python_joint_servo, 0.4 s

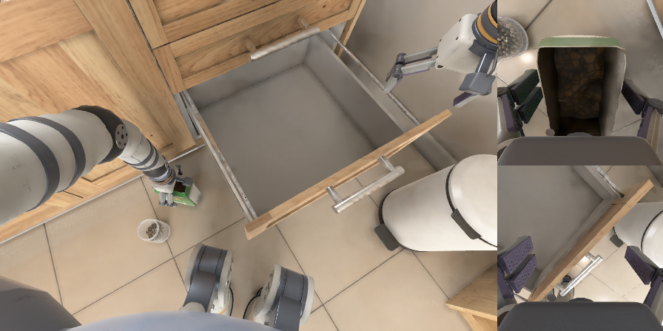R joints 162 5 3 84 -10 -35 10, 552 -235 558, 10 -1 -100, -8 -100 0, 120. L joints 86 14 7 44 10 -6 71, 314 332 126, -2 5 -100, 99 11 -1, 108. Torso joints 202. Camera 173 15 926, 35 10 -93, 27 -96 0
right.servo_j([2.828, 0.087, 0.059, 1.472, -0.176, -0.615, 0.180])
right.gripper.move(0.120)
left.servo_j([1.494, 0.247, 0.119, 0.774, 0.182, -0.100, 1.233])
left.gripper.move(0.108)
torso.move(0.202)

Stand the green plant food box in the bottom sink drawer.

right.servo_j([2.827, 0.087, 0.059, 1.471, -0.176, -0.616, 0.180])
left.servo_j([1.467, 0.241, 0.124, 0.739, 0.184, -0.096, 1.233])
left.gripper.move(0.068)
